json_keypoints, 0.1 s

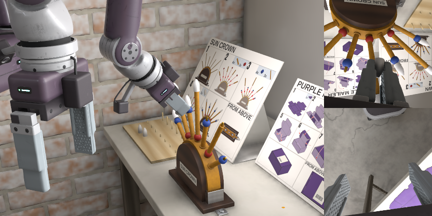R 334 -105 1074, 0 0 -100, 0 100 0, 94. L 319 358 985, 28 63 -72, -72 64 28, 13. Base. Camera 653 -516 1317, -37 86 -34, 92 38 -5
{"right": {"points": [334.5, -104.7, 1193.6, 334.3, -161.9, 1073.7, 334.3, -47.9, 1073.5]}, "left": {"points": [284.9, 282.1, 1071.7, 306.7, 368.5, 989.6, 330.4, 347.4, 980.4]}, "base": [0.0, 0.0, 0.000]}

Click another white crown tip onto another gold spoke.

{"right": {"points": [334.3, -105.1, 1193.6, 334.2, -162.1, 1073.6, 334.2, -48.1, 1073.6]}, "left": {"points": [319.8, 262.3, 1084.3, 347.9, 344.8, 1000.6, 365.6, 326.1, 992.5]}}
